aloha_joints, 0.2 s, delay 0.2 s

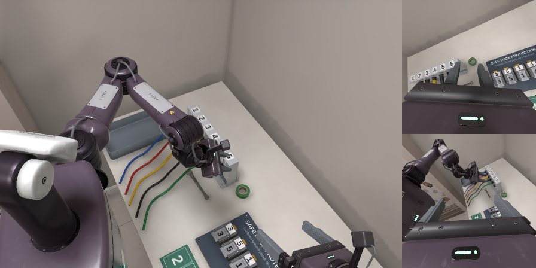R joints 98 54 -72 95 -65 58 -101, 471 -82 1450, -21 88 -44, 94 6 -33, 110. L joints 89 67 -92 133 -80 -45 -41, 484 270 1196, 66 19 -73, -10 -94 -33, 38. Torso joints 936. Base. Camera 226 -283 2064, 19 61 -77, 96 -27 2
[1.547, 1.171, -1.601, 2.324, -1.397, -0.794, -0.714, 0.35, 1.715, 0.951, -1.250, 1.655, -1.132, 1.019, -1.767, 1.00, 0.936, 0.000, 0.000, 0.000]

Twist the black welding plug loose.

[1.664, 0.611, -2.067, 2.039, -1.443, -0.845, -0.217, 0.35, 1.714, 0.954, -1.247, 1.659, -1.131, 1.019, -1.764, 1.00, 0.937, 0.000, 0.000, 0.000]
